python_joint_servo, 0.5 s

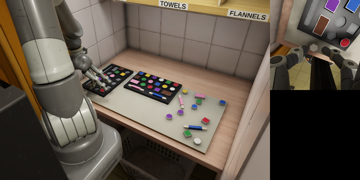R joints -64 17 -21 126 -3 45 94, 355 292 63, 1 -1 -100, 37 -93 1, 31, tips 0 -28 176, 30 122 160, 0 26 179, -30 124 157. Torso joints 728. Camera -145 -361 647, 64 45 -63, 55 -83 -4
arm.servo_j([-1.121, 0.290, -0.365, 2.205, -0.057, 0.779, 1.648])
arm.gripper.move(0.031)
arm.move_thumb(0.000, -0.028, 0.176)
arm.move_index(0.030, 0.122, 0.160)
arm.move_middle(0.000, 0.026, 0.179)
arm.move_ring(-0.030, 0.124, 0.157)
torso.move(0.728)

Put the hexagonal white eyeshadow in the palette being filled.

arm.servo_j([-1.121, 0.286, -0.348, 2.225, -0.063, 0.761, 1.608])
arm.gripper.move(0.032)
arm.move_index(0.030, 0.124, 0.158)
arm.move_middle(0.000, 0.027, 0.178)
arm.move_ring(-0.030, 0.125, 0.157)
